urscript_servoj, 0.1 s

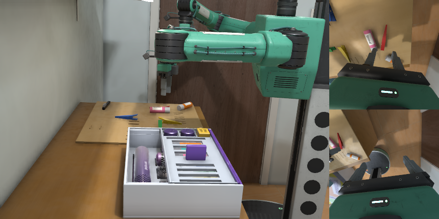R joints 98 57 -77 123 -76 104 -112, 458 -254 242, 0 0 -100, 0 -100 0, 110. L joints 91 21 -94 106 89 -86 72, 505 8 92, 0 0 -100, -23 -97 0, 46. Torso joints 562. Base. Camera 338 1508 448, 11 -95 -28, -99 -12 5
servoj([1.7076, 1.0026, -1.3449, 2.1456, -1.3261, 1.8108, -1.9618]) # right
rq_move(0) # right
servoj([1.5844, 0.3691, -1.6386, 1.8584, 1.5596, -1.5024, 1.2566]) # left
rq_move(149) # left
set_torso([0.562])
set_base([0.000, 0.000, 0.0000])

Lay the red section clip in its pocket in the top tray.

servoj([1.5742, 0.3692, -1.6502, 1.8502, 1.5417, -1.4974, 1.2495]) # left
rq_move(197) # left
set_base([0.000, 0.000, -0.0002])
